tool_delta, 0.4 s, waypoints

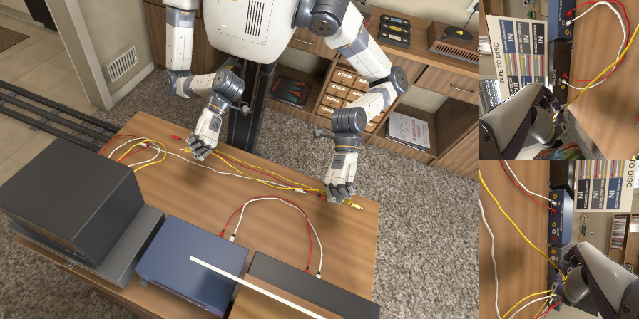R -80 635 508, -67 74 -9, 20 6 -98, 2, tips 18 34 106, 18 57 108, 6 45 62, -10 43 55, -22 42 50. L 361 634 367, 50 73 -47, 71 -2 71, 1, tips 18 -35 106, 19 -56 108, 7 -45 63, -10 -43 56, -22 -42 51. Camera 1572, 8 79 61, 99 -10 0

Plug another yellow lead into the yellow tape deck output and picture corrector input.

R505555453483500476498t501509495i502492495m500500500r499500500l501499501 L472461488528501524499t502485492i503514493m500500500r500500500l500500500
